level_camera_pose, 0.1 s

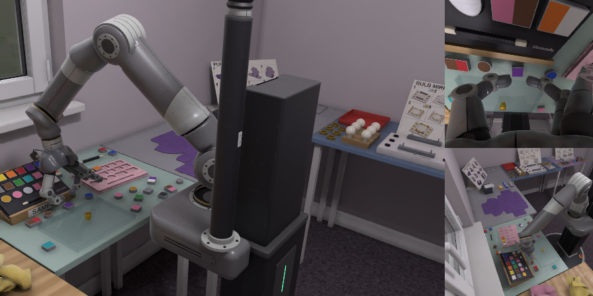R -442 718 1232, 18 98 -2, 44 -6 90, 26, tips 0 -26 158, 30 122 160, 0 24 161, -30 122 159. Base. Camera 756, 3 39 92, 100 -7 0
R390680558518598498544494590026t500500500i500500500m500500500r500500500 B500500500

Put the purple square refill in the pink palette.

R390681558518598498544494590027i500504496r500503497
